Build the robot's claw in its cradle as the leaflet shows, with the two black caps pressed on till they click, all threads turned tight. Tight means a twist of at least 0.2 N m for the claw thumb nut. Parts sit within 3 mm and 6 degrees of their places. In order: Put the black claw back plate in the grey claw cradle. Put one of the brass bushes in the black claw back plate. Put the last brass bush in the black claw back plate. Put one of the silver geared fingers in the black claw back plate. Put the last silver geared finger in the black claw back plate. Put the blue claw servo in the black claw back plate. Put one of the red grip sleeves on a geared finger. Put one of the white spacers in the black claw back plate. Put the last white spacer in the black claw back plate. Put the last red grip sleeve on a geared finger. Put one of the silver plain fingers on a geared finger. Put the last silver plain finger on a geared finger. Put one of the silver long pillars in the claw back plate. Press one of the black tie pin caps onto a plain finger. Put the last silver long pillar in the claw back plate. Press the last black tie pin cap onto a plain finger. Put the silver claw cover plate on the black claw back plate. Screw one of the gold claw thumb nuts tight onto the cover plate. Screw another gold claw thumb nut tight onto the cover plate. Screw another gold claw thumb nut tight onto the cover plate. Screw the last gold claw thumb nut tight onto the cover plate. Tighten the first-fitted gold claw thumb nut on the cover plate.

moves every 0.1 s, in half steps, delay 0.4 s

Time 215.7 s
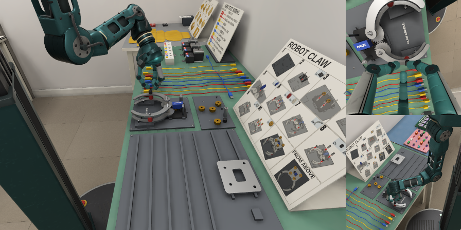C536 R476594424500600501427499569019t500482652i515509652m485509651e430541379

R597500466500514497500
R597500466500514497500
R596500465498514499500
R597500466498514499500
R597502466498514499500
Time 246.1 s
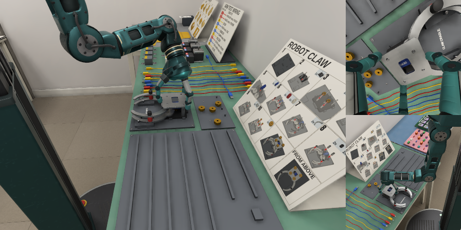C536 R498601409500600500444500583107t500438653i554531653m447530653e436541383

Ri483488499
Rt500509500i487491500m512492500
Rt500503500i496497500m504497500
Rt500499500i501500500m499500500
Rt500499500i501501500
Rt500498500i501501500m499501500
Rt500498500i502501500m498501500
Rt500497500i502501500m497502500
Rt500497500m498501500
hold
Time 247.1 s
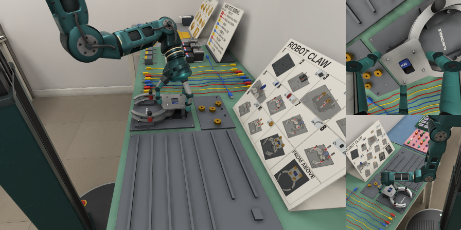C536 R498602409500600500444500583112t500436653i556532653m445532653e436541383

Rm499501500
R500498500
R500488500
R500476500t500504500i498499500m502499500
R500470500t500510500i493496500m507496500
R504472501t500512500i490494500m510495500
R514482500500496500500i490494500m510494500
R529492501500492500500t500505500i490494500m510494500
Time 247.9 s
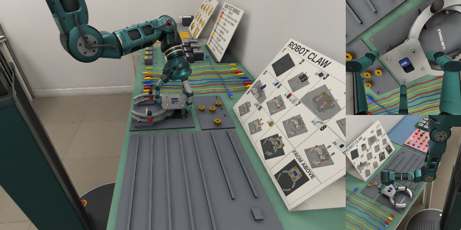C536 R498600409500600500444500583117t500433653i558533653m442533653e436541383

R542500500500490500500t500503500i490494500m510494500
R550502501500488500500t500505500i490494500m510494500
R555500502500486500500t500506500i490494500m510494500
R555500502500486500500t500510500i489494500m511494500
R552500502500486500500t500512500i489494500m511494500
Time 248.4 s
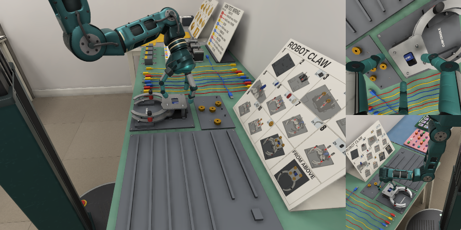C536 R502595409500600500441500581088t500446653i544526653m456526653e438541384

R549500503500488497500t500512500i489494500m511494500
R540498502500490497500t500513500i490494500m510494500
R529498501500492500500t500513500i495497500m505497500
R514500500t500504499i495497498m505497498
Rt500514494i482489491m518489491
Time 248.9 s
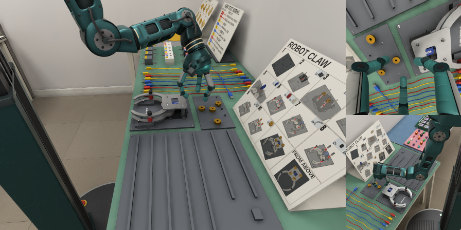C536 R516596410499600500432499573055t500459653i529517653m471517653e447539389

Rt500505500i499499500m501499500
Rt500509497i492495496m508495496
R500500500t500496503i509505504m491505504
Rt500498502
Rt500497502m493504503
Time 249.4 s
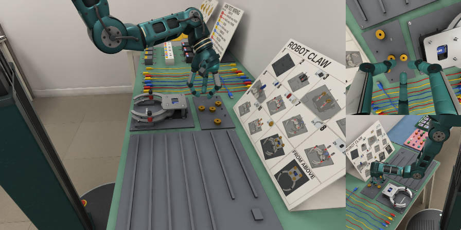C536 R521596410500600500429500570019t500477650i513508648m487508649e451538390

hold
hold
hold
hold
hold
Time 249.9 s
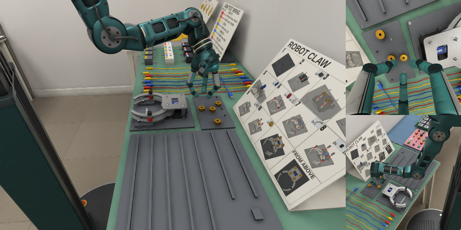C536 R521596410500600500429500570031t500476652i521512652m480512652e451538390

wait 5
R500502500
R500512500
R500524500
R500536500
R500544500
R500540500
R500528500
R500514500
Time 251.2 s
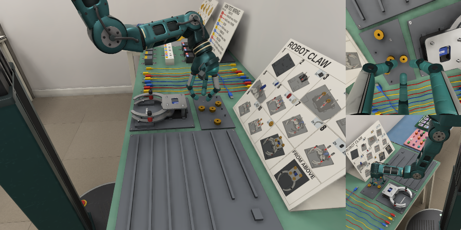C536 R521599410500600500429500570031t500476652i521512652m480512652e451538390

hold
hold
hold
R500506500
R500510500
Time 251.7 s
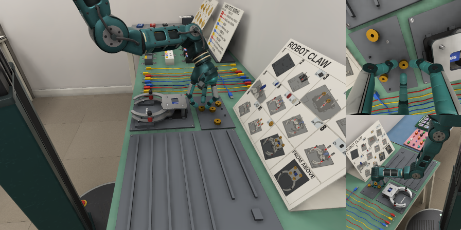C536 R521607410500600500429500570031t500476652i521512652m480512652e452537391

R500512500
R500512500
R500512500
R500510500
R500508500
R500508500
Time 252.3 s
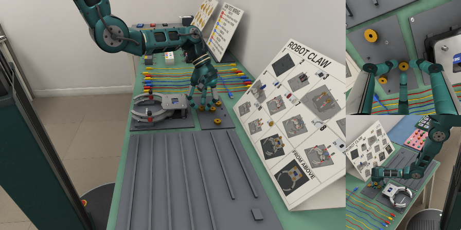C536 R521609410500600500429500570031t500476652i521512652m480512652e452537391

hold
hold
hold
Rt500505500i496498500m504498500
hold
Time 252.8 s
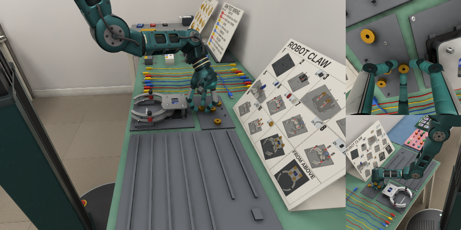C536 R521611410500600500429500570031t500476652i521512652m480512652e453537391

Rt500505500i496498500m504498500
Rt500505500i496498500m504498500
Rt500505500i496498500m502499500
Rt500502499i496498498m504498498
Rt500506496i491495495m509495495
Rt500510494i487492492m514492492
hold
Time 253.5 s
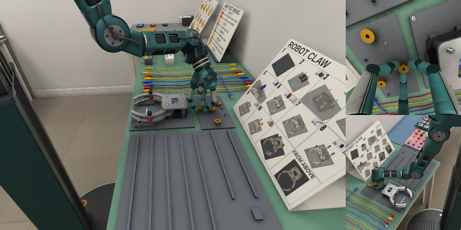C536 R521611410500600500429500570022t500482653i517510653m483510653e453537391

hold
R499482502500498500500
R494464501500494500500
R486446502500488500500
R479436502500480500500
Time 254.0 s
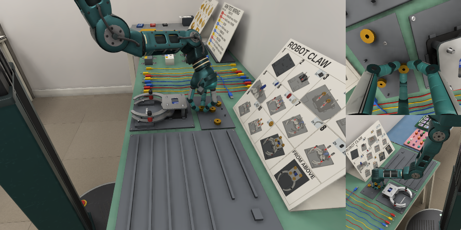C536 R521611410500600500429500570019t500483652i516509652m484509652e453537391

R473438503500472500500
R468454504500468500500
R466474503500466500500
R468490504500464500500
R468500504500464500500
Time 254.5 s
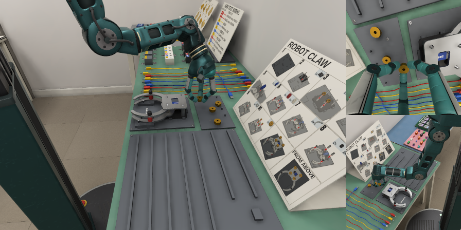C536 R518599410500600500421500561019t500483652i516509652m484509652e448539389

R467502506500466500500
R467500506500466500500
R467500506500466500500
R468500504502466501500
R465500505502466501500
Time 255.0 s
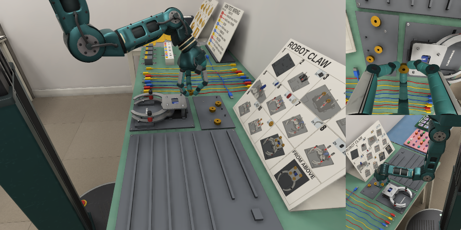C536 R509594411500600500406500534019t500483652i516509652m484509652e437541383

R468500504500466500500
R467500506500466500500
R467500506500466500500
R468500504500466500500
R468500504500466500500
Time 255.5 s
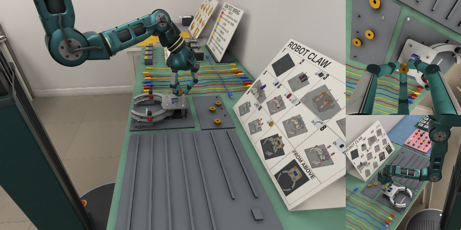C536 R500594413500600500400500503019t500483652i516509652m484509652e428541378

R468500504502466501500
R473500503502472501500
R479502502500478500500
R489506502500488500500
R494510501
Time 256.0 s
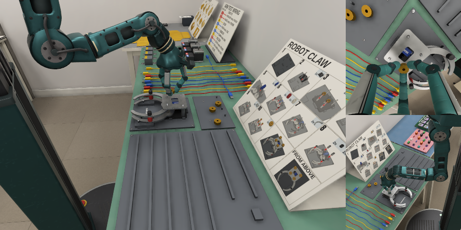C536 R492594414501600500404500472019t500483652i516509652m484509652e421540373

hold
hold
R500500500
hold
R500500500500498500500
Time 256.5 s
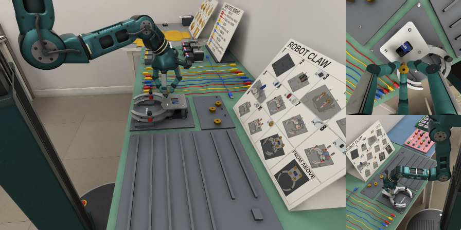C536 R488596415500600500409500459019t500483652i516509652m484509652e417540370

R502502501
R502504501
R500506500
R500506500
R500506500
R500506500
R500506500
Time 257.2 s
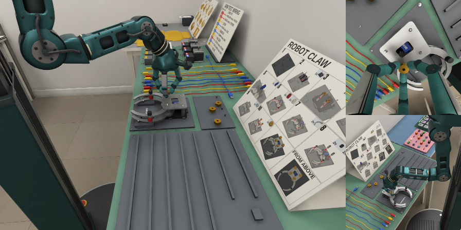C536 R488596415500600500409500458019t500483652i516509652m484509652e417540370

R500504500
hold
hold
R498502499499538502500
R500502500500576500500
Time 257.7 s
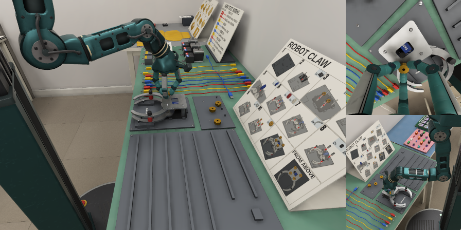C536 R488598415500600500409500458019t500483652i516509652m484509652e417540370

R500502500500596500500
R500502500500606500500
R500502500500612500500
R500502500500612500500t500511495i487493493m513491493
R500502500499610502500m514491493
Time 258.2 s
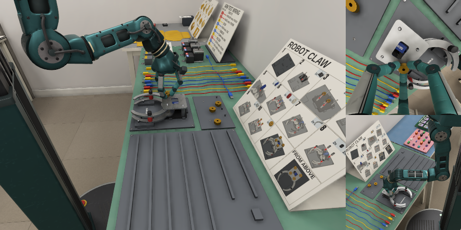C536 R488598415500600500400500492019t500483652i516509651m484509652e420540370

R502500501499612502500t500510495m513492493
R500500500499584502500t500505498i494497497m506496497
R500498500499540502500t500499500i499500500m499500500
R500498500499480502500i501500500
R500500500500428500500t500498500i501501500m499501500
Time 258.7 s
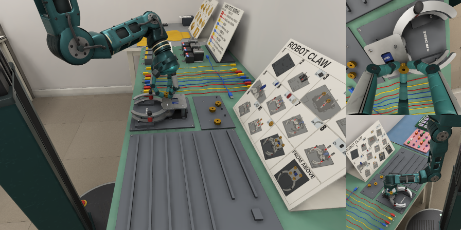C536 R488598415500600500439500579019t500483652i516509651m484509652e430541379

R498500499502398501500t500498500i501501500m498501500
R498498499500388500500t500497500i502501500m497502500
R500500500500388500500
R500500500501388498500t500499500i500500501m499500500
R500500500501392498500t500504500i497498500m503498500
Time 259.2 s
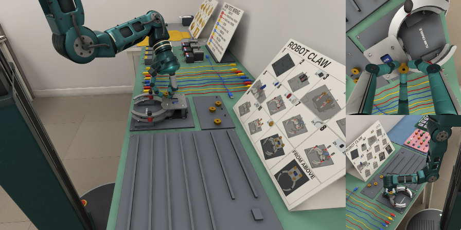C536 R488598415500600500435500576024t500480652i518510652m482510652e432541381

R500500500503400500500
R502498501503418500500
R502498501502452497500t500505498i493496497m506496497
R499500502501494498500t500513493i483490490m516491490
R497502500502542501500t500516491i478487486m522488486
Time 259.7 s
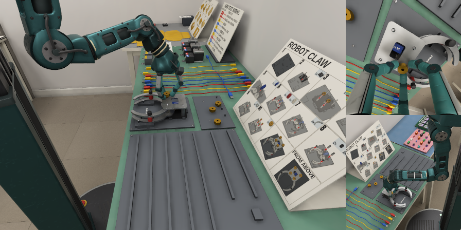C536 R488598415499600499401499486025t500480652i518510652m482511652e421540371

R499500502502576501500t500514492i481489488m519489489
R502498501500598500500t500515492i480488487m520489488
R502498501500608500500t500516491i478488486m521488487
R502498501498612499500t500517491i477487485m522487486
R502498501498612499500
